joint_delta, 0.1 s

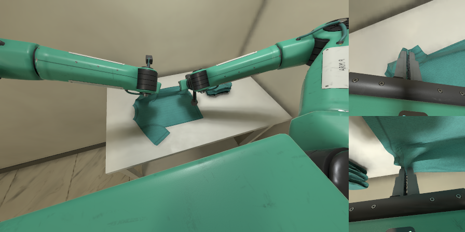R joints 104 49 -124 122 -145 60 -85, 618 -234 59, 70 -1 -71, 0 100 -1, 3. L joints 105 12 -113 109 -127 75 -101, 606 -26 110, 69 0 -72, -36 -87 -34, 4. Torso joints 530. Camera 124 -22 530, 54 -16 -82, -29 -96 0

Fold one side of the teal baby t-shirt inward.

R488507500515454514523497 L498496492524471519533499
